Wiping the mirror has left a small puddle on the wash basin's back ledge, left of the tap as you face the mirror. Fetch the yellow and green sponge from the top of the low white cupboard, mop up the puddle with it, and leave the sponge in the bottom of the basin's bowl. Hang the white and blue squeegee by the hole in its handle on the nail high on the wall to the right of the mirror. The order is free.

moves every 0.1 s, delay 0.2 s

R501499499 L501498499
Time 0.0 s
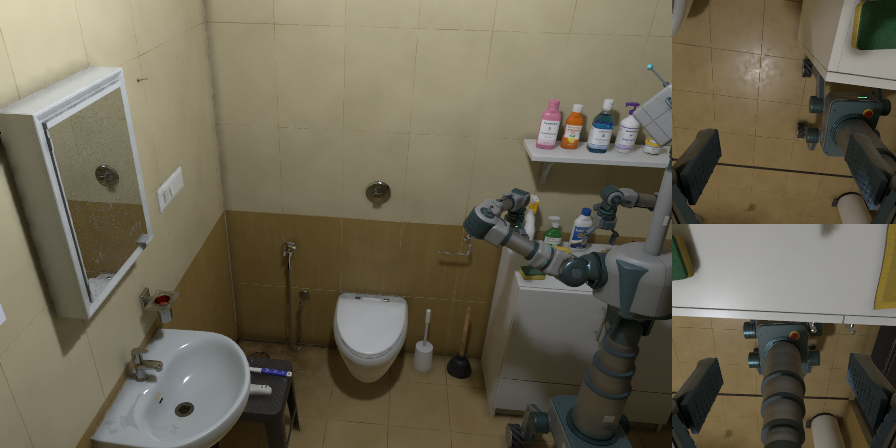C529 R770782717500600500600500498096e849740711 L681784717501600501600499498096e630724656

hold
L499499499
L497499499501500499500
L495499498501500498500e498502494
L493500498501501498500e497501492
L491501498501501497500e496503491
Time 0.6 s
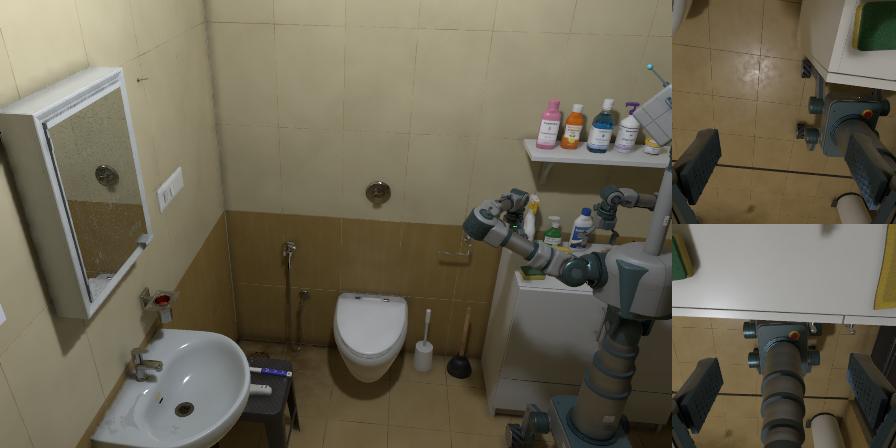C529 R770782717500600500600500498096e849741711 L680785717502600501600498498096e629725654

L490503498501502496500e495506489
L489504498502502496500e494509488
L489505498503502495500e494511487
L489506498503503494500e494511486
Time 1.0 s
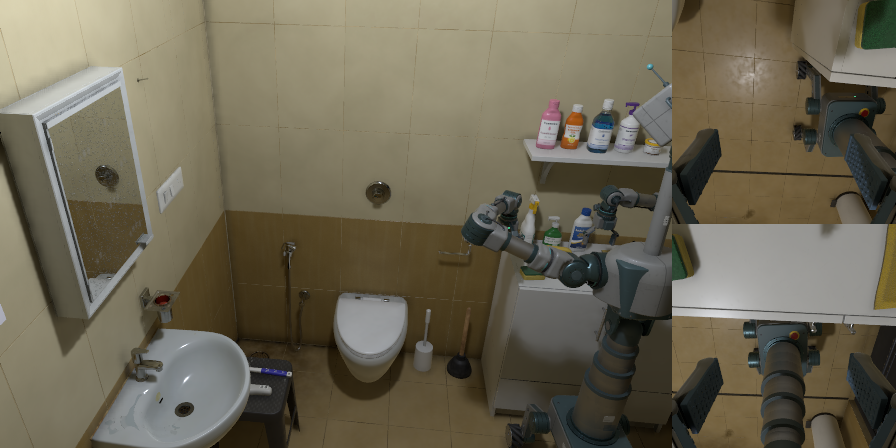C529 R770782717500600500600500498096e849741711 L675787717509599504599491495096e626728648

L491509498503505493500e494515488
L493510499503506492500e493518488
L496513500504507492500e494520491
L499514501505508492500e494522492
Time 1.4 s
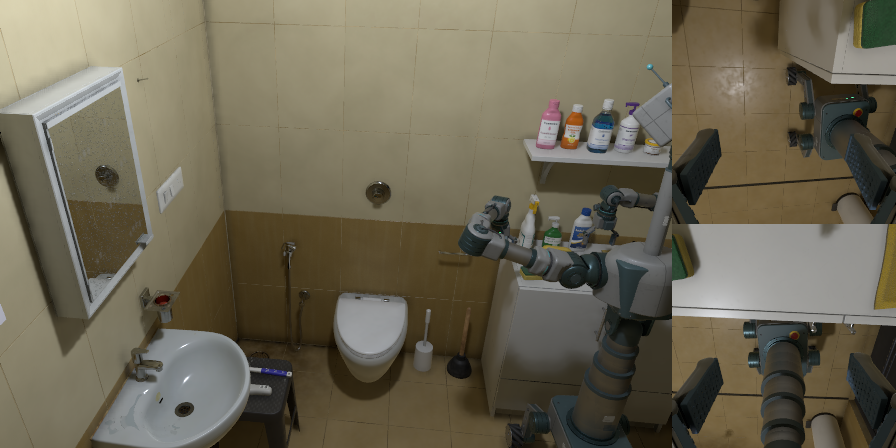C529 R770782717500600500600500498096e849741711 L671791717520598507597481488096e623735642

L503515501505509491500e495525495
L508516503505510491500e495528498
L513517505506512491500e496532503
R501498499 L517517507507514491500e497531507
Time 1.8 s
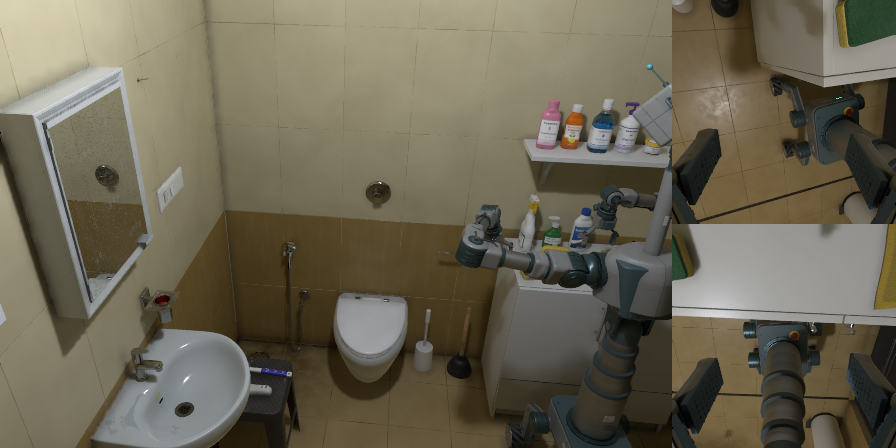C529 R770782717500600500600500498096e849741711 L672799719536593511590469470096e621745639

L522516508508515492500e499529512
L526515509508516493500
L529514510509517493500e502527519
L531512510509518494500e503517521
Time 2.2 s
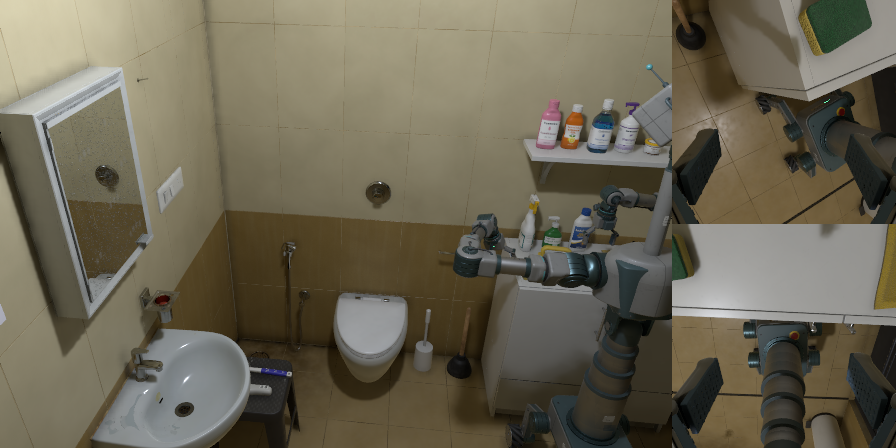C529 R770782717500600500600500498096e849741711 L680806722548587511578464449096e621758644

L532509510510518496500e505511524
L532508509510518497500e506510525
L531507508509518498500e507507526
L529506507509518499500e508503527
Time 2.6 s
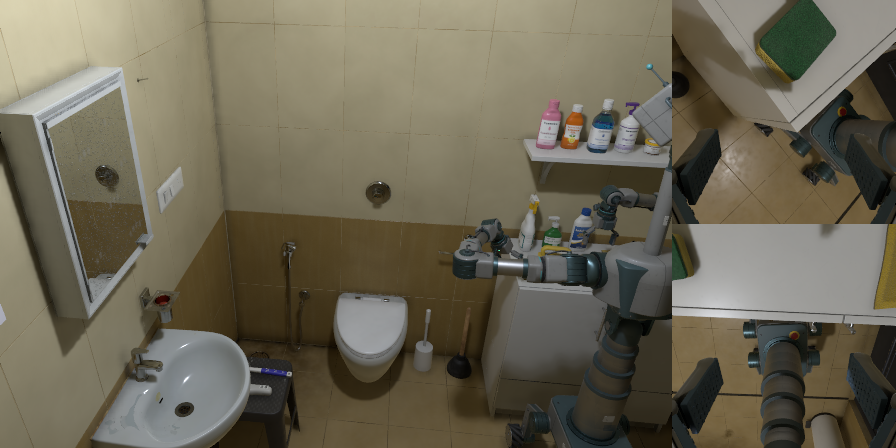C529 R770782717500600500600500498096e849740711 L694811727557582509558468425096e623764653

L526504506510517501500e508498525
L523504506509516502500e508496524
L520503505508515502500e508493522
L517503504508514502500e508492520
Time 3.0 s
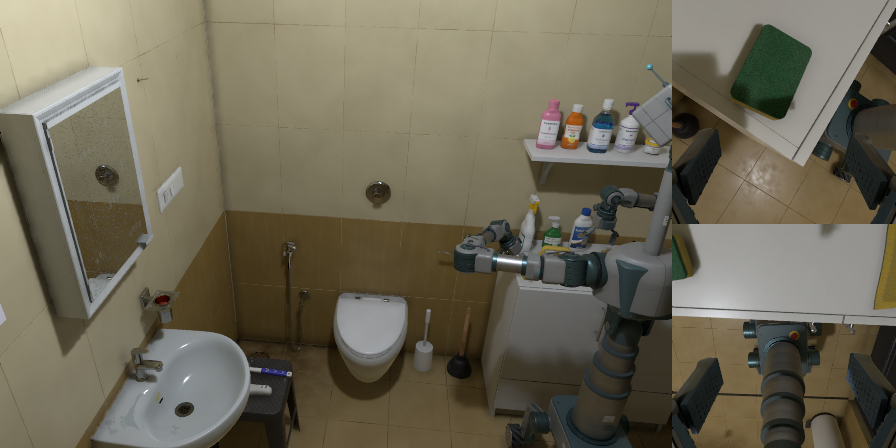C529 R770782717500600500600500498096e849740711 L705814731558582505536480409096e626764664

L514502504508513503500e509490520
L510501503507512504500e508489517
L507500503506510504500e507489514
L506500502505509503500e507490513
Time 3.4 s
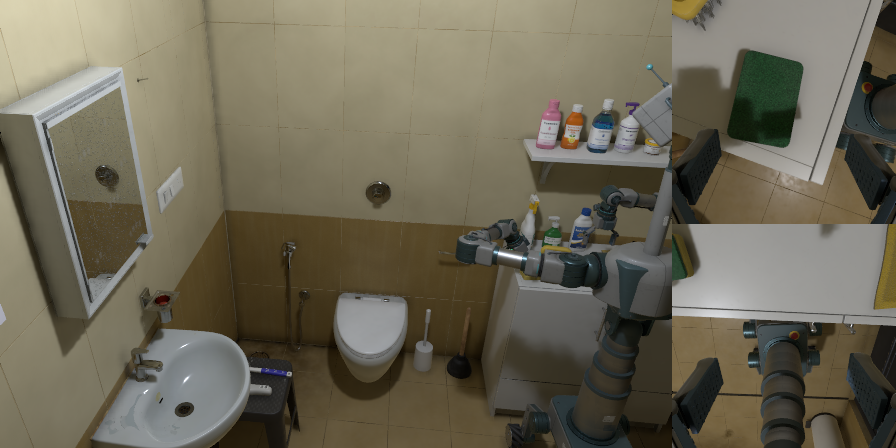C529 R770782717500600500600500498096e849740711 L711816734554584502516493402096e629759672

L504500502504507503500e506490511
L503499502504505503500e504492507
L502499501503504502500
L501499499501503501500
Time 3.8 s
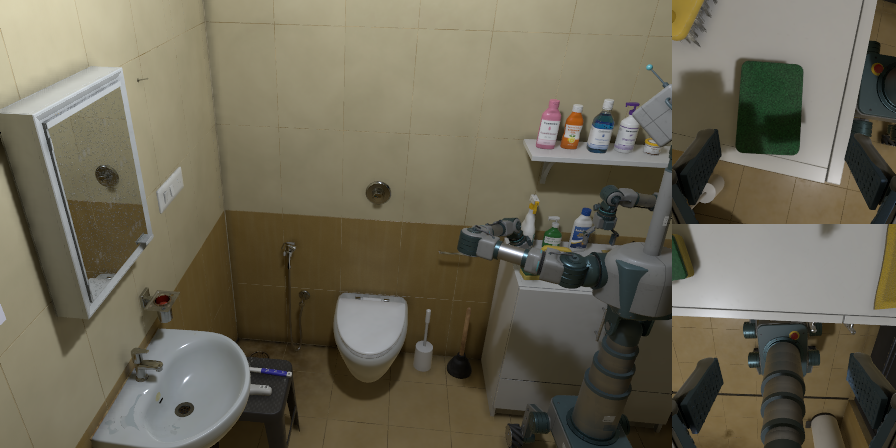C529 R770782717500600500600500498096e849741711 L713816735551586502506499400096e631755676

L500500499
hold
hold
hold
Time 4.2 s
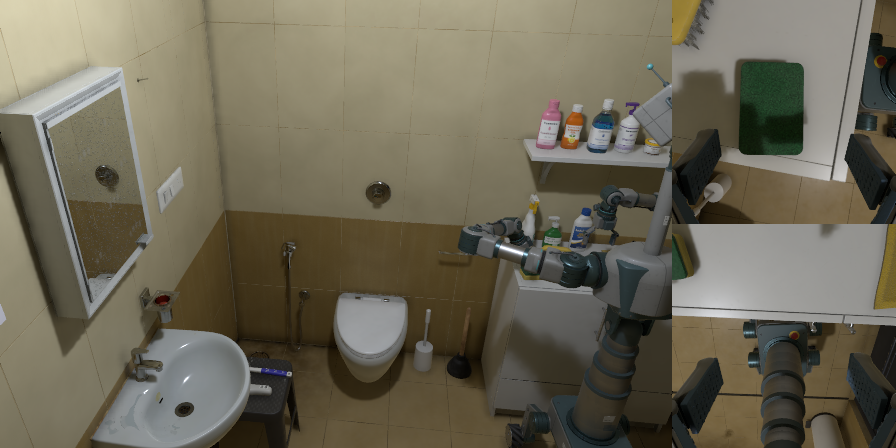C529 R770782717500600500600500498096e849740711 L713817735550586502504499400096e632755677

hold
L501498499
L502497498
hold
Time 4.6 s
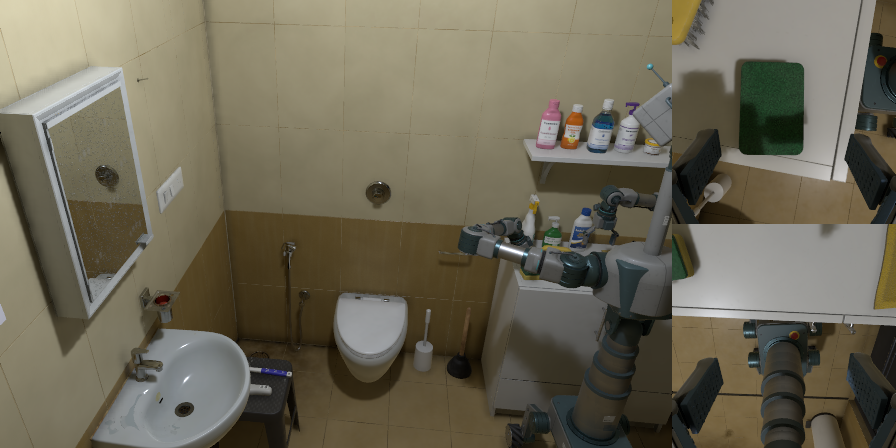C529 R770782717500600500600500498096e849740711 L713817735550586502504499400096e632755677

hold
L501498499
hold
hold
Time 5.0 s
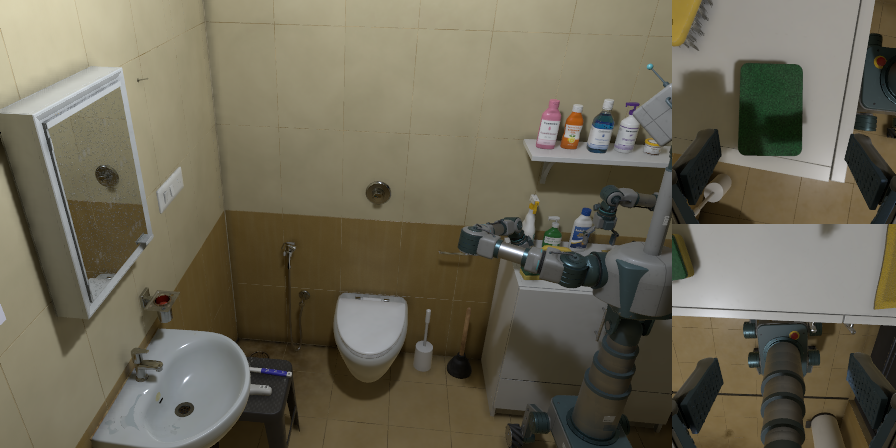C529 R770782717500600500600500498096e849740711 L713816735550586502504499400096e632755676

L505503501
L510509503501499501500e507498512
L515515506e511501517
L518517508501499500500e513506519
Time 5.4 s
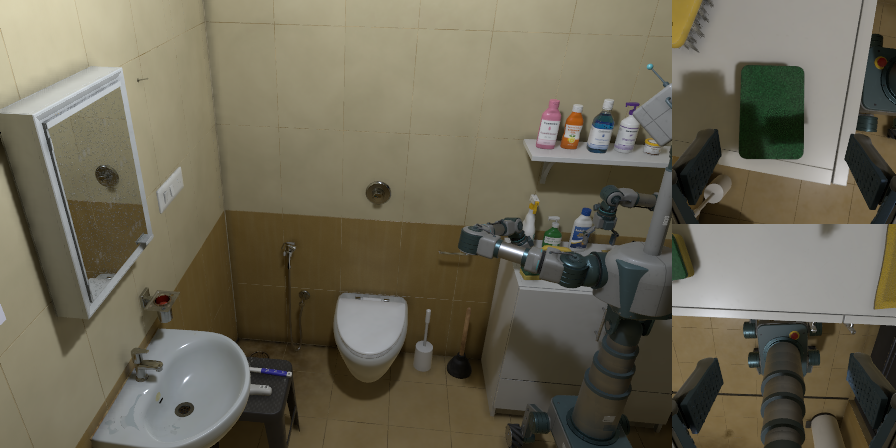C529 R770782717500600500600500498096e849741711 L716820736550587503505500400096e633754679

L515518506
L509517502
L504512500
L501508499
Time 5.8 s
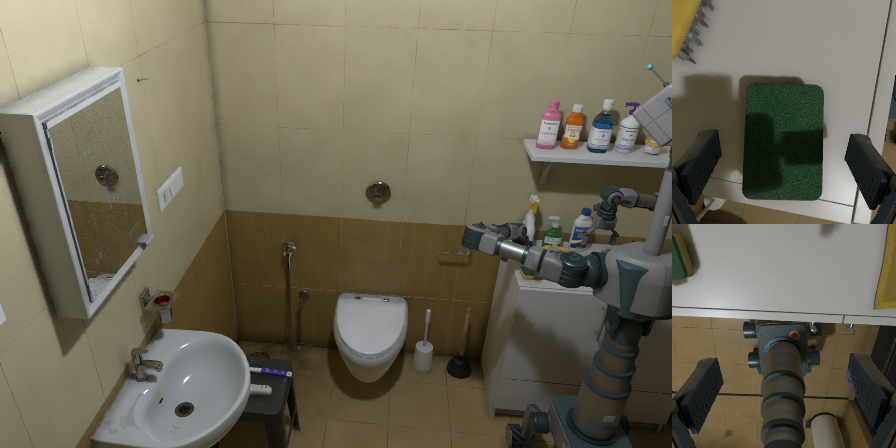C529 R770782717500600500600500498096e849740711 L721828739550587503506500400096e637757685

hold
hold
L501498499500500500460
L501498499500500500460
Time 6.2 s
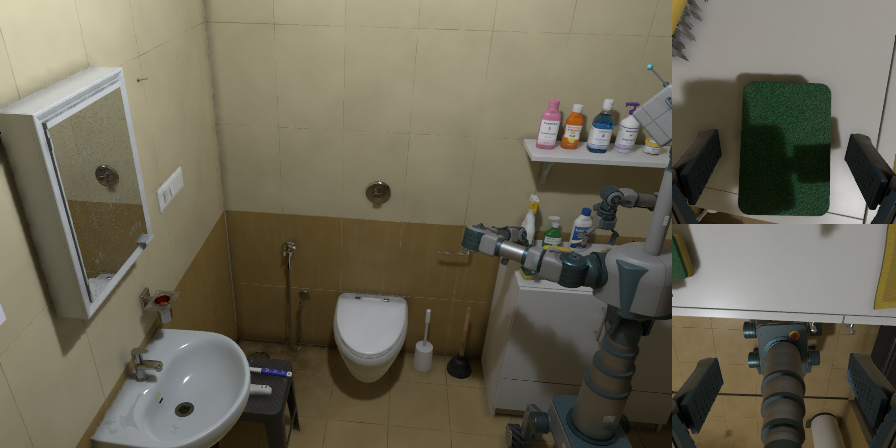C529 R770782717500600500600500498096e849740711 L721829739550587503506500400096e637758685

L501498499500500500460
L501498499500500500464
hold
hold
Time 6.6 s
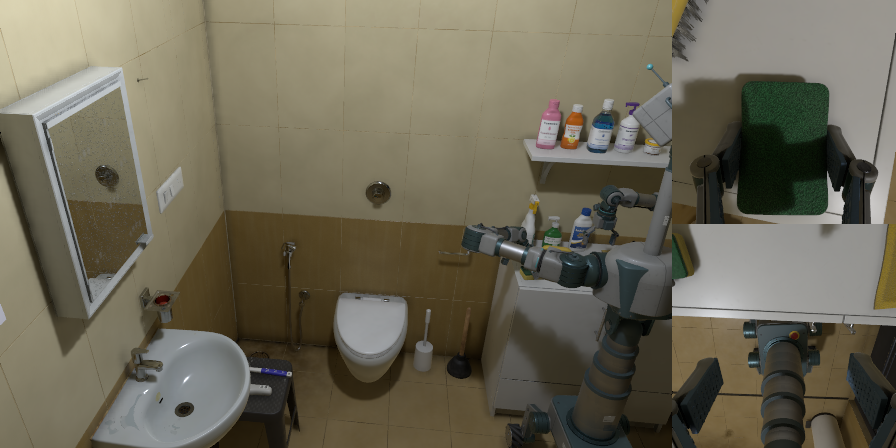C529 R770782717500600500600500498096e849740711 L721829739550586503506500400046e637758685

hold
hold
R503498501501498500500 L500494499
R505497503501495501500 L499487499
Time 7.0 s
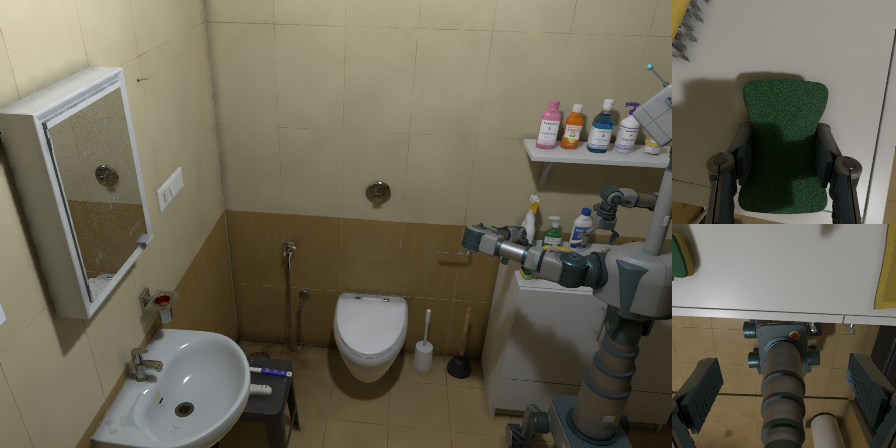C529 R770782717500600500600500498096e849740711 L721829739550586503506500400046e637758685

R507496506502490501500 L497476499500499501500
R509496509503487501500 L495467499500498501500
R510495511504486501500 L492467501500493500500e494487491
R511495511504485501500 L490474503500488500500
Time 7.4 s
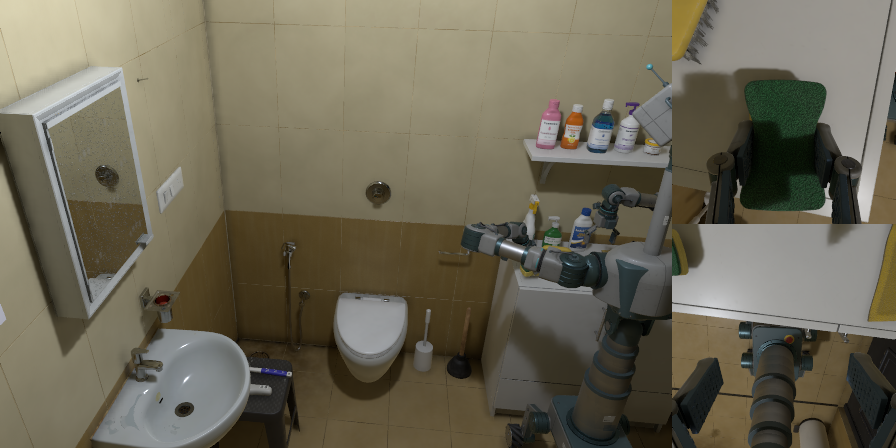C529 R773781721498600503599502514096e852741710 L718818739549587505509500400045e635755683

R511496511503484501500 L488481505500482500500
R510495511503484501500 L487486507500477500500
R510495511504485501500 L486489507500474500500
R511496511504485501500 L485490507500474500500
